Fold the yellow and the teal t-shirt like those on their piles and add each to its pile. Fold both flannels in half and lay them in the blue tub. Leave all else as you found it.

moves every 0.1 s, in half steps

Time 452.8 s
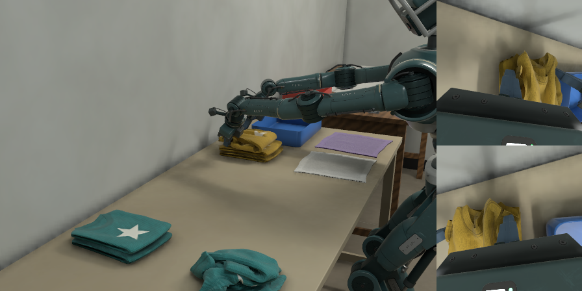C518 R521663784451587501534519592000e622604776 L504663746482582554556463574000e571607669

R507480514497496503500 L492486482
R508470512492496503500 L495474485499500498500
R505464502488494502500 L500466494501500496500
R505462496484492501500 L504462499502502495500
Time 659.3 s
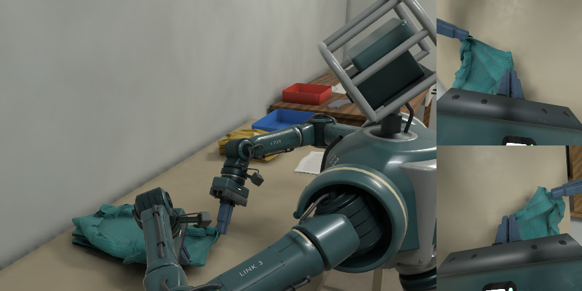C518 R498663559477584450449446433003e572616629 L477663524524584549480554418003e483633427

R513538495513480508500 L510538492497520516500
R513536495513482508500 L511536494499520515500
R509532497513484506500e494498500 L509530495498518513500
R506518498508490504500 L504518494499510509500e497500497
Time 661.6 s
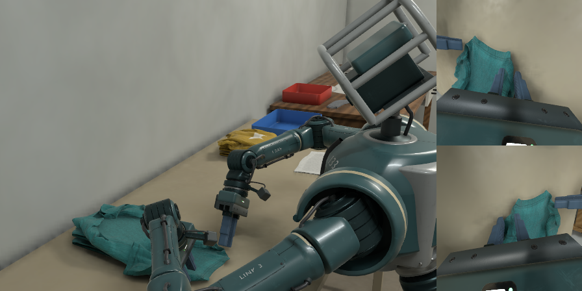C518 R500671558479587455462450422023e571617628 L479671523522587545463550422022e484635426

R510482516 L495480485498502501500
R512468528502500499500 L488466477498502501503
R507458533504500499500 L478456474496500501500
R500458536503500497505 L471454478496500501503
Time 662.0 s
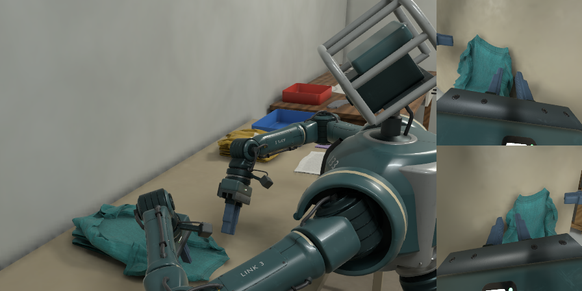C518 R502663564479588456462452421030e574614630 L476663518521588543462548421030e483631423

R492466539503500497500 L465458485496500501500
R484476539504500499500 L460464495496500501500
R476488540504500499500 L457470504495500504500
R467494541502500499504 L450478509495500504505
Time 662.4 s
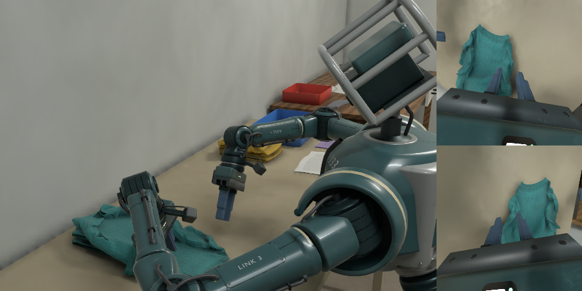C518 R498659572480589458461454420034e575612631 L467655517520589540461545419034e481628426

R461496541502500499500 L446482514494500502500
R457498540 L441486518
R450500540504500499500 L438488523497500503500
R448500539504500499503 L439492525497500503503
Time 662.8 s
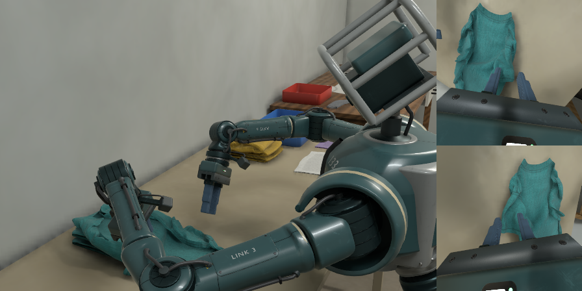C518 R488658581481590460461456419037e570612629 L454652521519591538461542418038e477625435

R450498534 L443496526496500501500
R460500526 L454498520496500501500
R479500512 L478500510
hold
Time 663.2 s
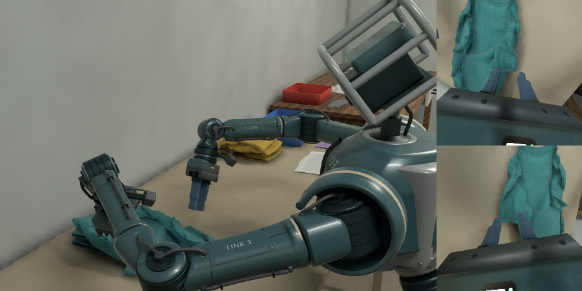C518 R482658585482590460461456419037e564612626 L447652525518592536460540417038e475623444

L500500500
hold
R499504503498500501500 L498506501502500499500
R498510507494500502500 L495518504504500499500
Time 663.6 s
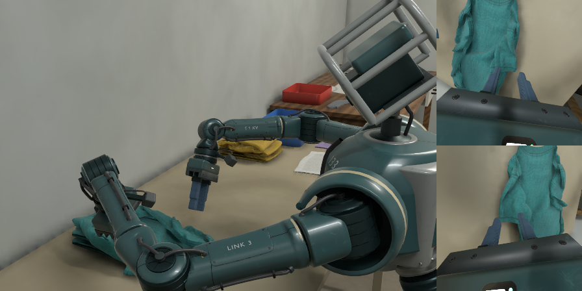C518 R482659586481589459461455420037e564612626 L447653525518591537460541418038e475624444

R497518510491500505500 L492528507506500498500
R495522510489500506500e512514504 L491536510506500498500
R494524506487500506500e510514503 L491538510508500497500
R493526504487500506500 L492542509508500497500
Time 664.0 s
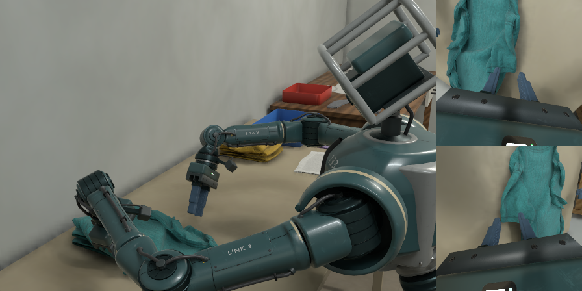C518 R481664587477585452463447424037e566615626 L445661527520589541461546420038e476627444

R492528501487500506500 L495540510508498497500
R492526496489500506500 L498538513506498498500
R491524492493500504500 L500538513504500499500e503510503
R490522491493500504500 L502534512504500499500e503510503
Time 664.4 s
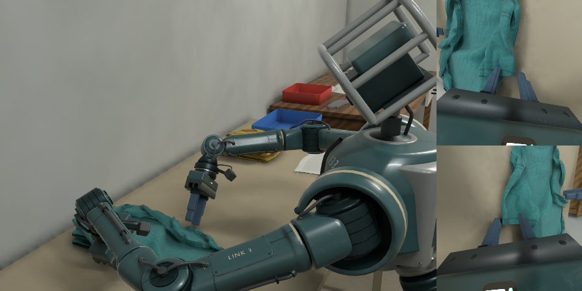C518 R479669587474580446465441427037e567620626 L444669529521587544462549422038e477631445

R492518490494500502500 L501524510
L502512506502500499500
R499502498
hold
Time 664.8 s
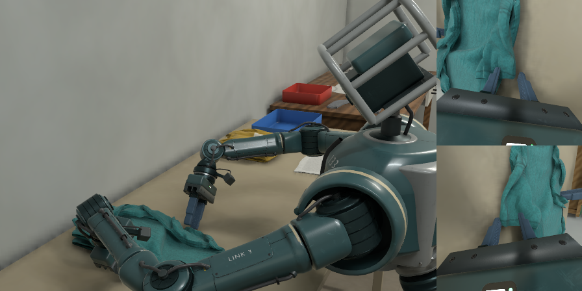C518 R478671586474579445466439429037e566622625 L445671530522586546462550422038e477633445

hold
R500502500500500500493 L500500500500500500492
R500502500498500501485 L500500500500500500485
R499502498
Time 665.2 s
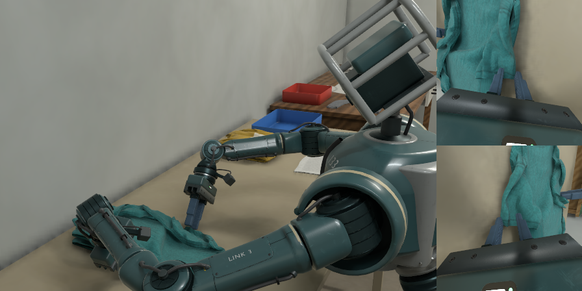C518 R478671586474579444466438429024e567622625 L445671530521586546462550422023e477633445

R499502498500500500486 L502500499498500501491
R499502498
R500504500501500502494 L501500502500500500494
L501502502
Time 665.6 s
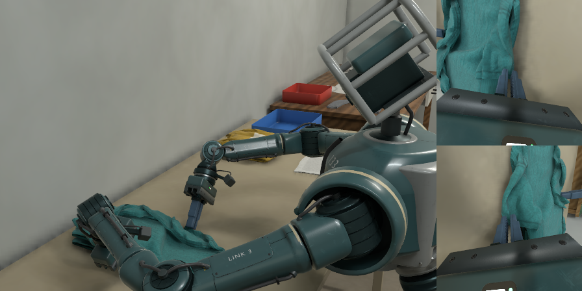C518 R478672585473579445466438429007e567622625 L445671530521587545462550422008e477633445

R500502500500502500495 L503502501500500500495
R499502498
hold
R499502498
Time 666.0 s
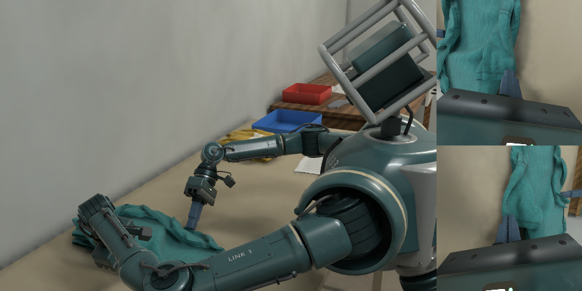C518 R478672585473579445466438429002e567623625 L445672530521587545462550422000e477633445

hold
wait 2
L500500500500500500536
hold
hold
